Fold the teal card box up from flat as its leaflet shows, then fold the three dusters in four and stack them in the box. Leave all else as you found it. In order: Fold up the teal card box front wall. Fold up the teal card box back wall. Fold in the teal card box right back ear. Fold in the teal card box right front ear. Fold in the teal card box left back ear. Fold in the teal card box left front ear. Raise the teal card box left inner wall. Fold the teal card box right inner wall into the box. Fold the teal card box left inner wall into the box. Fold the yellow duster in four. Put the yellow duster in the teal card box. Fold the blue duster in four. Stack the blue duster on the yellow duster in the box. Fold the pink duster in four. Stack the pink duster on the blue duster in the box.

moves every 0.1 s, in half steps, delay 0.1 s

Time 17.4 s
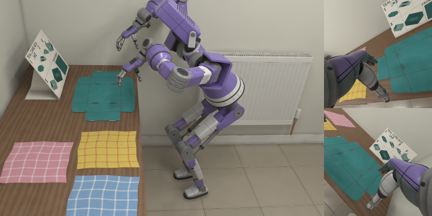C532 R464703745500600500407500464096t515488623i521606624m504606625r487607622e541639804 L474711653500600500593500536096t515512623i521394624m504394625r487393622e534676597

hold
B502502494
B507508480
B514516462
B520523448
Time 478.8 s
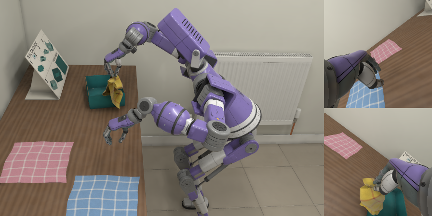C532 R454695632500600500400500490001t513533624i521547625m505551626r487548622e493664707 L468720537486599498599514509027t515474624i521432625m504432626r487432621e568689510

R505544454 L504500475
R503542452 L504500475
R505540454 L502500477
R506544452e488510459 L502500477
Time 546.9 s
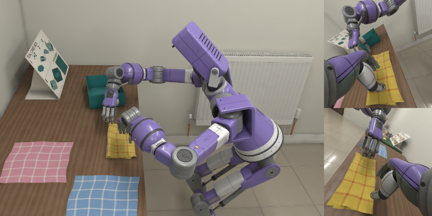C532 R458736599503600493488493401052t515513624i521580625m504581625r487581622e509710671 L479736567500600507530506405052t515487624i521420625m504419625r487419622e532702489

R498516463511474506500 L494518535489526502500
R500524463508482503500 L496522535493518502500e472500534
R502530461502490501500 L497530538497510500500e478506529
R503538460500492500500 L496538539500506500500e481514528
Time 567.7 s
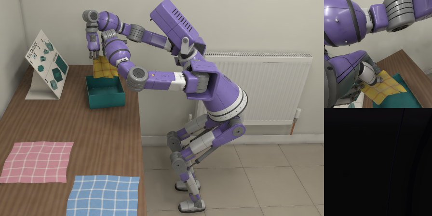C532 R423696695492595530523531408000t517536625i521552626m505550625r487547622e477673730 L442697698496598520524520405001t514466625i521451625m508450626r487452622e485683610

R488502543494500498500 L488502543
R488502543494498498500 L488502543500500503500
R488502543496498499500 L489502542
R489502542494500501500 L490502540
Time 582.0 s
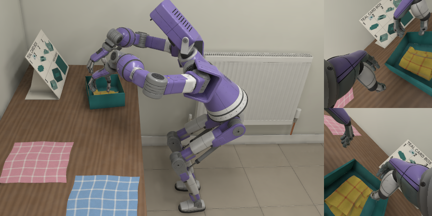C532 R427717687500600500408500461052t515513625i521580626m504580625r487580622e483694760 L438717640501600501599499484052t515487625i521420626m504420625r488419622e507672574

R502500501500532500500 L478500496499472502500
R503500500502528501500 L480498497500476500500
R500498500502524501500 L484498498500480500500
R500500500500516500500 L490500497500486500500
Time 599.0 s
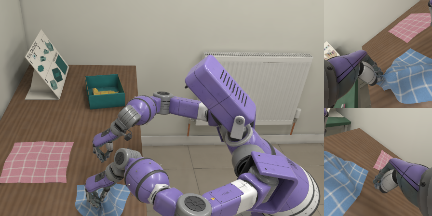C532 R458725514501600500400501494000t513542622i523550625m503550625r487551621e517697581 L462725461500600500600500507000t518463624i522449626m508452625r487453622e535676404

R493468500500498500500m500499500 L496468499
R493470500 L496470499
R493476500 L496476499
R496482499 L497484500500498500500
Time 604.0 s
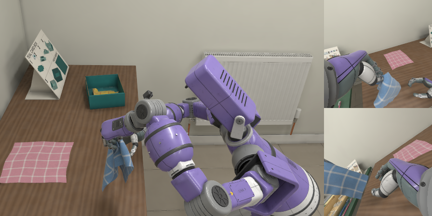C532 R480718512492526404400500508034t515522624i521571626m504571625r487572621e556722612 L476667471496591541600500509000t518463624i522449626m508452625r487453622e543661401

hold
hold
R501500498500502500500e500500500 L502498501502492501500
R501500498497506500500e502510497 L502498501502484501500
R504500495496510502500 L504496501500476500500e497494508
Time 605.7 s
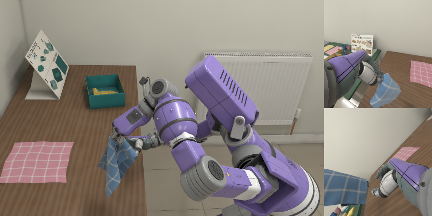C532 R480717509460511409409498540034t515522624i521571626m504571625r487572621e563749594 L478665472468590529567500574000t517463624i522449626m508452625r487453622e540651413

R502500494492516504500 L505496504500466500500
R502500491493516502500e513532452 L505496504500466500500
R502500491493516502500 L506496505500466500500
R502500494493514502500 L504496505500466500500e498478539
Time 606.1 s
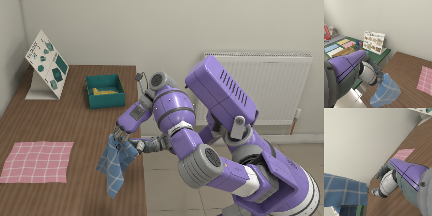C532 R480716508450506414413499550034t515522624i521571626m504571625r487572621e566757584 L479664472463591520547500588000t517463624i522449626m508452625r487453622e539647420

R502500494493514502500 L504496505500468500500e507470538
R502498494494512501500 L503496502500474500500e513468532
R502498494494510501500 L503498502500480500500
Le506488515
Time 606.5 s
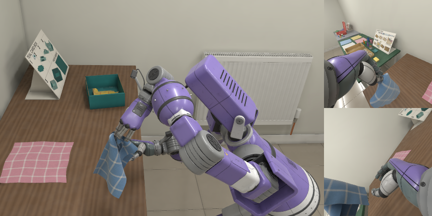C532 R480716507441501419419500559034t515522624i521571626m504571625r487572621e569763573 L480663473459590511526500596000t517463624i522449626m508452625r487453622e540641429

hold
hold
L500498500500500500500
hold
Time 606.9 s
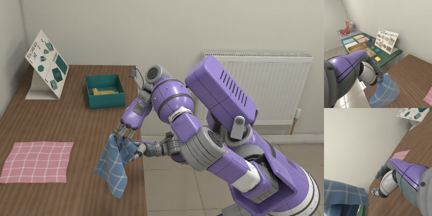C532 R480716507441500419419500559034t515522624i521571626m504571625r487572621e569763572 L480663473459590511525500597000t517463624i522449626m508452625r487453622e541640430

hold
hold
hold
hold
hold
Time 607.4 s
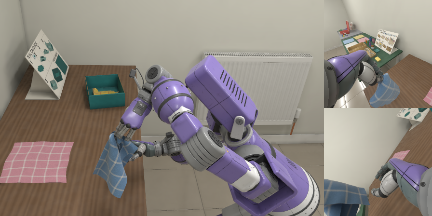C532 R480716507441500419419500559034t515522624i521571626m504571625r487572621e569763573 L480663473459590511525500597000t517463624i522449626m508452625r487453622e541640430

hold
R508504493499506502500t500501500i500499500r500498500
R518506486498512503500m500499500
R526508475495518506500t500501500
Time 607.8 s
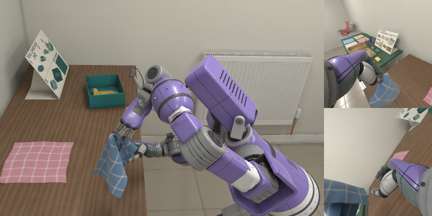C532 R481717505437499422422500563033t515523624i521570626m504571625r487571621e572765568 L480663473459590511525500597000t517463624i522449626m508452625r487453622e541640430

R530510470494524508500e554522418
R528512466492528507500e549516422
R522510467492528507500e537508430
R517510468493526510500e525506436
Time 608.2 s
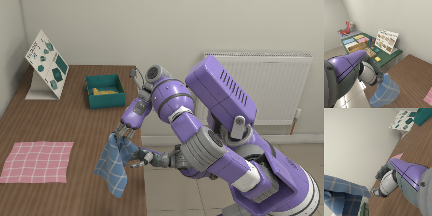C532 R486719500424492435435500576032t515523624i521570626m504570625r487570621e582769552 L480663473459590511525500597000t517463624i522449626m508452625r487453622e541639430

R512508467493526510500e512502444
R507508468493528510500e494498451
R502504467494528511500e480494457
R495506466494528511500e468494459
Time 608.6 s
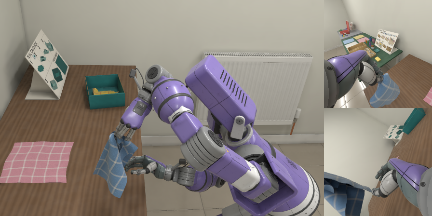C532 R488720493414483452451500587032t515523624i521570626m504570625r487570621e582769541 L480663473459590511525500597000t517463624i522449626m508452625r487453622e541639430

R491504468494526511500e459492462
R489504474496522509500e460492467
R492502481498514506500e470492477
R494500491499508502500e484494488
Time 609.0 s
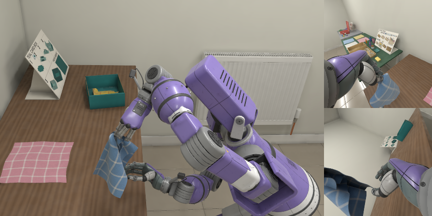C532 R486720489409477466465500594032t515523624i521570626m504570625r487570621e576768535 L480663473459590511525500597000t517463624i522449626m508452625r487453622e541640430

hold
R500502500500500500500
hold
R500500500
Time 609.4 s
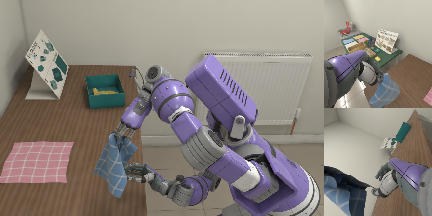C532 R486721488408476468467500594032t515523624i521570626m504570625r487570621e574767534 L480663473459590511525500597000t517463624i522449626m508452625r487453622e541639430

hold
Rt500502500i500497500m500498500r500498500
R494498498500502500500t500504499i500497499m500499500e488498499
R488496496500504500500t501512497i500492498m500497499e475496496
R480494493500506500500t500501500i500498500m500499500e462492494
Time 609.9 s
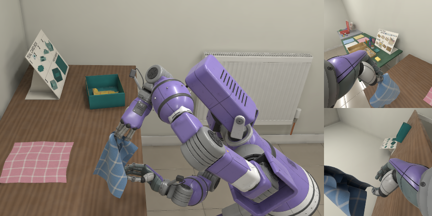C532 R485720488408476469468500595027t515526624i521567625m504569625r487568621e573767534 L480663473459590511525500597000t517463624i522449626m508452625r487453622e541639430

R474494491500508500500t500506499i500496499m500498499e452486491
R470492490500510500500t499495502i500503501m500499501e447482490
R472492491500508500500e449480492
R476492492498506499500m500500501e458482493
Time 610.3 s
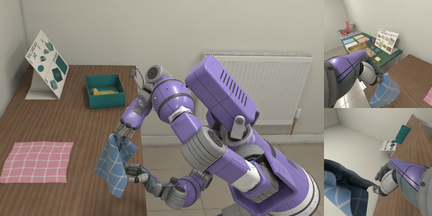C532 R480719486407475474474500596022t515529624i521565625m504567625r487568621e563764532 L480663473459590511525500597000t517463624i522449626m508452625r487453622e541640430

R484494495498506499500e469486494
R492498497i500501500
hold
hold
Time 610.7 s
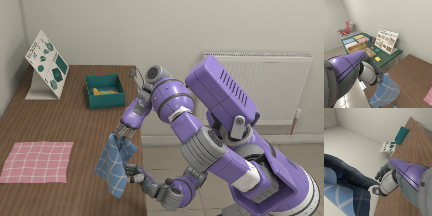C532 R477718485406476478477501597026t515526625i521567625m504567626r487568621e557761531 L480663473459590511525500597000t517463624i522449626m508452625r487453622e541640430

hold
Rt500506500i500495500m500495500r500495500
hold
Rt500506500i500495500m500494500r500495500
Rt500505500i500494500m500494500r500495500
Rt500505500i500495500m500494500r500495500
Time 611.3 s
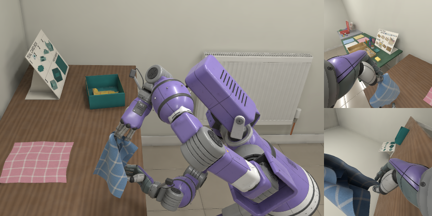C532 R477718485406476478477501597012t515533625i521561626m504560626r487562621e557761531 L480663473459590511525500597000t517463624i522449626m508452625r487453622e541640430

Rt500505500i500494500m500494500r500495500
Rt500505500i500494500m500494500r500495500
Rt500505500i500494500m500494500r500495500
Rt500506499i500494499m500494499r500495500
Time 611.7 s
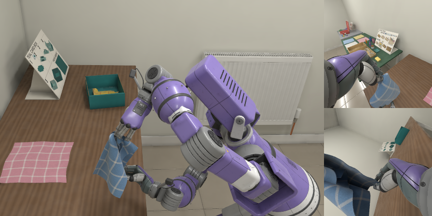C532 R477718485406476478477501597001t515538625i521555626m504553626r487556622e557761531 L480663473459590511525500597000t517463624i522449626m508452625r487453622e541640430

Rt500507500i500493499m500494500r500495500
Ri500493498m500495499r500495500
Rt502515495i499491497m500495497r500495500
Rt503530488i498482493m501490495
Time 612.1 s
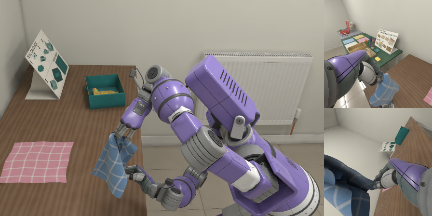C532 R477718485406476478477501597000t514539626i522552626m504550627r487549622e557761531 L480663473459590511525500597000t517463624i522449626m508452625r487453622e541640430

Rt505540481i497477489m502487493
hold
Ri499477489
hold
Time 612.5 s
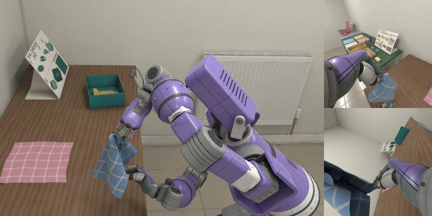C532 R477718485406476478477501597000t513542625i522550626m502548626r487547622e557761531 L480663473459590511525500597000t517463624i522449626m508452625r487453622e541640430

hold
hold
hold
R500496507504496495500e494502515 L501500496502504501500
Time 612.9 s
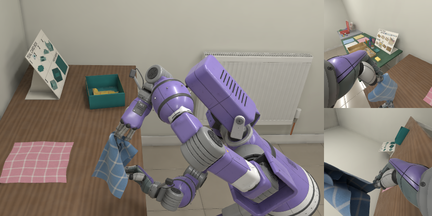C532 R477718485406476477477501597000t513542625i522549625m502548626r487547622e557761531 L480663473459590511525500597000t517463624i522449626m508452625r487453622e541640430

R499494514507490490500e489502532 L500502493500508503500
R499490522511484486500e486502549 L503502490502512504500
R498488529512480481500m503489494e489502554 L502502487504516505500
R499484532513480480500e494502551 L502502484505518506500
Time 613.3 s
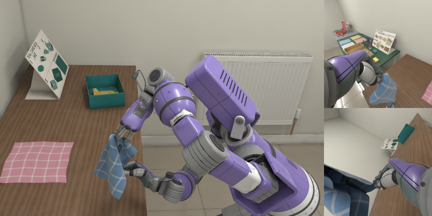C532 R476716489407487467467497594000t513543625i522549625m503548626r487547622e554762540 L480663471457589516533499594000t517463624i522449626m508452625r487453622e542641424

R500482530514480481500e494500545 L502504484505518506500
R500480527513478482500e489496544 L502506487502518507500
R497480528512478481500e474488548 L501506488502518507500
R497478528513478480500e460478553 L501506488504518505500
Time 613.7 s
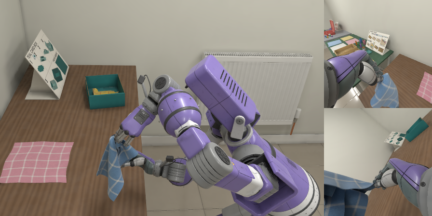C532 R476714494412502453453494588000t514544625i523550626m506550627r487547622e553761547 L480664469456587523544499590000t517463624i522449626m508452625r487453622e544643417

R498478526514480481500e461474548 L501508488504518505500e503530462
R496476525514480481500 L501508488505518506500e498538463
R495476524513478480500 L501510488505518506500e502534464
R496476522513478480500 L500510490504518505500e508528466
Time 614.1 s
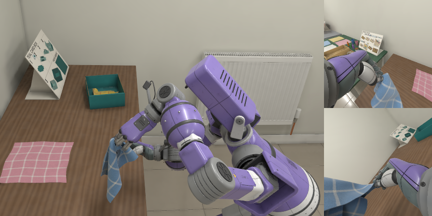C532 R476709499423521440438494578000t514544625i523550626m506550627r487547622e544755558 L481666467456583533557498582000t517463624i522449626m508452625r487453622e545651407

R497474520513478480500 L500510493502518507500e503532470
R496474519514478478500 L500510493502518507500e500540470
R496474519516478479500 L499512494505518506500
R495474516514478481500 L499512494505516506500
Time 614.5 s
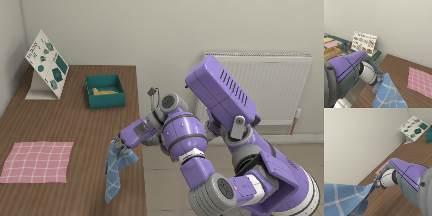C532 R476704503437538432426497567000t514544625i523550626m506550627r487547622e536748563 L481668465457581540567499574000t517463624i522449626m508452625r487453622e546658401

R496470515514478481500 L500510497505518506500
R496472512519480484500 L500510497506516505500
R496472512524482491500 L500514497508514503500
R496470509526482495500 L498514499508514503500
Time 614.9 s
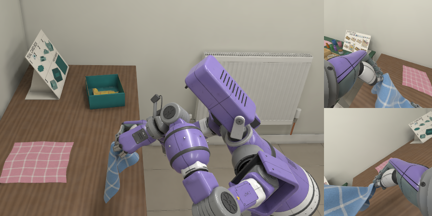C532 R475699506452553430416497555000t514545625i523550626m506551627r487547622e528739565 L481670465458577548575499566000t517463624i522449626m508452625r487453622e549663395

R496466509526482495500 L498516499506514505500
R496466509526482495500e468442516 L498516499506514505500
R496464509526482495500e470434527 L498518499509514504500
R496462509525482496500e472426534 L498520499509514504500
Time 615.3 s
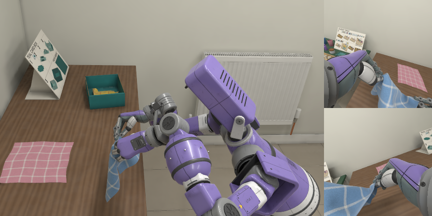C532 R475693508462566435410491543000t514545625i523550626m506551627r487547622e522730567 L480673465461574555581499559000t517463624i522449626m508452625r487453622e551667392

R496462509525482496500e476424535 L498522499508514503500
R494460508526480495500e482420531 L497522500506514505500
R494460508526480495500e485418526 L497520500506514505500
R495456506526482495500e488418523 L497524500508514503500
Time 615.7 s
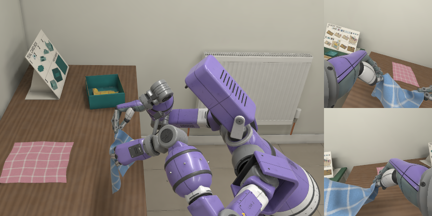C532 R474685510474580446405487527000t514545625i523550626m506551627r487547622e516710575 L480678466465569564587499549000t517463624i522449626m508452625r487453622e554674387

R494456505526482495500e489418514 L499526502509514504500
R494454505526482495500e493420510 L498526503509514504500
R495454504524482495500e498420509 L498528503508514503500
R493452502525482496500e500420503 L496526505508514503500
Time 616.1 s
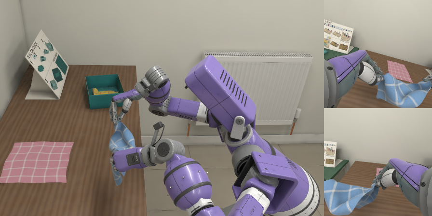C532 R473677512482589458402487513000t514545625i523550626m506551628r487547622e515697577 L480683466470565570591498541000t517463624i522449626m508452625r487453622e557678385

R494452501525482496500e502420497 L496528505508514506500
R494452498526480495500e505422494 L496530505508514506500
R494452498524482495500e508424489 L496528505508514503500
R496460499520486497500e508438489 L498524503506510502500
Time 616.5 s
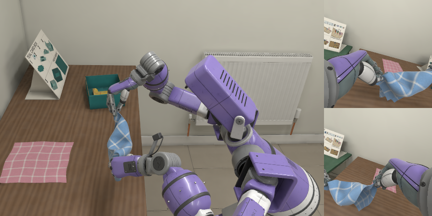C532 R472666512491597475401490496000t514546625i523550626m506551628r487547622e516676576 L479689468476559577595499530000t517463624i522449626m508452625r487453622e560684382

R497470500516490499500e507456490 L498518503505508504500
R498486499508494499500
L499504502
R500500500
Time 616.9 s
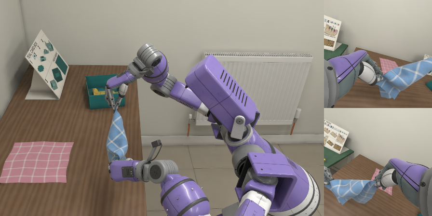C532 R472662512494598482401492490000t514546625i523550626m506551628r487547622e517670574 L479691468478557579596500527000t517463624i522449626m508452625r487453622e561686382

hold
hold
hold
Lt501471487i496520490m497508495r500499500
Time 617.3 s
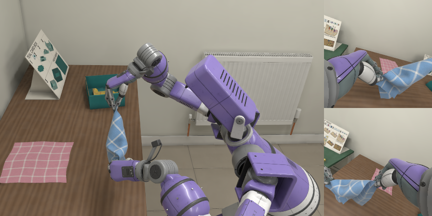C532 R472662512493598482401491490000t514546625i523550626m506551628r487547622e517670574 L479691469478557579596500527000t517463624i522449626m508452625r487453622e560686382

Lt500485494i499504498m497499498r500492500
Lt498505499i499487501m497485500r499483501
Lt498515501i500481500m499476502r500481500
Lt498518502i498482500m499480501
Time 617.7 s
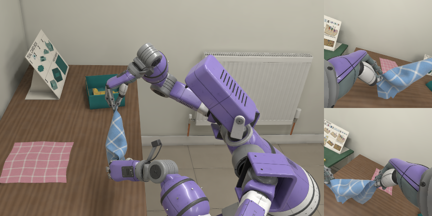C532 R472662512493598482401491490000t514546625i523550626m506551628r487547622e517670574 L479691469478557579596500527014t516467623i522439626m504438626r487438622e560685382

Lt499512501i499489499m500490500r501491499
Lt500504500i499496499m500498499r500494500
hold
hold
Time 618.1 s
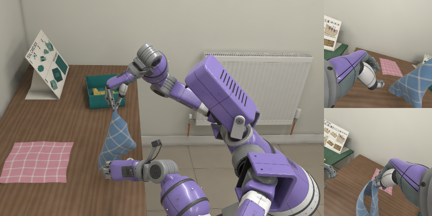C532 R472662512493598482401491490000t514546625i523550626m506551628r487547622e517670574 L479691469478557579596500527036t515478624i521428625m504428625r487429622e560685382

Lt500499500
hold
hold
hold
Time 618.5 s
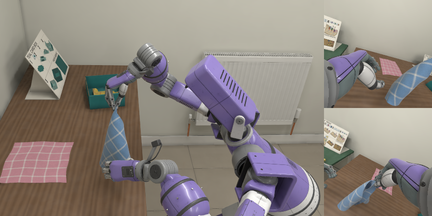C532 R472662512493598482401491490000t514546625i523550626m506551628r487547622e517670574 L479691469478557579596500527035t515478624i521428625m504428625r487428622e560685382

hold
L504506488503500500500
L505512476507498500500
R500500500 L508520466512496504500
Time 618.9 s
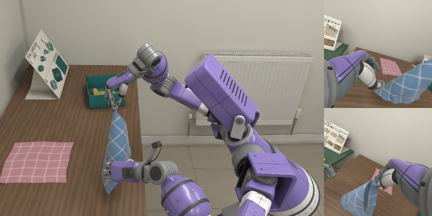C532 R472662512493598482401491490000t514546625i523550626m506551628r487547622e517670574 L479692466477555580596500527035t515478624i521428625m504428625r487428622e563687380

L509526464516496505500
L510532473519496504500
L510536487519496504500
L508538499518496506500
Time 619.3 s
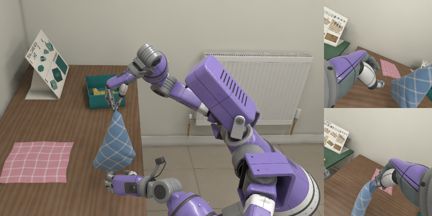C532 R472662512493598482401491490000t514546625i523550626m506551628r487547622e517670574 L481698461473544586595500530035t515478624i521428625m504428625r487428622e572691377

L509540504520496507500
L511544508520496507500
L512546514520496507500
L512548521520498507500
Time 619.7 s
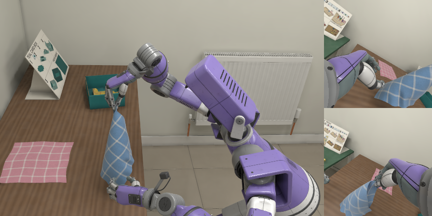C532 R472662512493598482401491490000t514546625i523550626m506551628r487547622e517670574 L483705462469532589595500533035t515478624i521428625m504428625r487428622e575696376

L512550527519498504500
L510542527516498505500
L506528522512498504500
L503516512506498502500
